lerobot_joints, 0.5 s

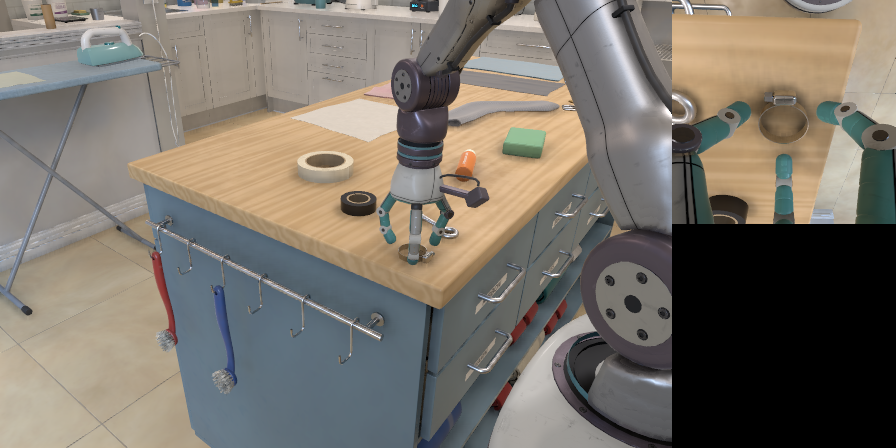R joints 25 31 109 40 -87, 377 -150 931, 0 0 -100, 48 88 0, 57, tips 0 -36 123, 30 18 123, -31 18 123. Torso joints 621. Camera 61 420 1303, 55 -69 -47, -78 -62 -1
{"j1.pos": 25.4, "j2.pos": 30.7, "j3.pos": 109.0, "j4.pos": 40.3, "j5.pos": -86.9, "grip.pos": 48, "thumb_x.pos": 0.0, "thumb_y.pos": -35.5, "thumb_z.pos": 122.9, "index_x.pos": 30.5, "index_y.pos": 17.6, "index_z.pos": 123.0, "middle_x.pos": -30.5, "middle_y.pos": 17.6, "middle_z.pos": 123.0, "t1.pos": 620.5}

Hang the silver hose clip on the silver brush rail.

{"j1.pos": 25.4, "j2.pos": 32.1, "j3.pos": 109.7, "j4.pos": 38.0, "j5.pos": -86.9, "grip.pos": 35, "thumb_x.pos": 0.0, "thumb_y.pos": -23.5, "thumb_z.pos": 122.9, "index_x.pos": 20.4, "index_y.pos": 11.5, "index_z.pos": 122.6, "middle_x.pos": -20.9, "middle_y.pos": 11.8, "middle_z.pos": 122.8, "t1.pos": 620.4}
